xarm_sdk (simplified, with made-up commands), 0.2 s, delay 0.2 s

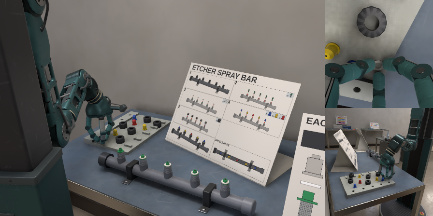R 411 -17 28, -5 2 -100, -84 54 6, 14, tips 0 -15 152, 13 8 153, -13 8 152. Base. Camera -610 -416 556, 92 15 -37, 14 -99 -6
arm.set_servo_cartesian([410.6, -16.9, 28.4, 176.8, -0.4, -122.6])
arm.set_gripper_position(81)
arm.move_thumb(0.0, -15.2, 152.0)
arm.move_index(13.3, 7.7, 152.6)
arm.move_middle(-13.3, 7.7, 152.3)
base.move(0.0, 0.0, 0.0)

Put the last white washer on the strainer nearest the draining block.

arm.set_servo_cartesian([410.4, -16.2, 24.1, 177.0, -0.3, -122.6])
arm.set_gripper_position(84)
arm.move_thumb(0.0, -15.3, 152.0)
arm.move_index(13.7, 7.3, 152.5)
arm.move_middle(-12.9, 7.1, 152.3)
base.move(0.1, 0.1, 0.0)
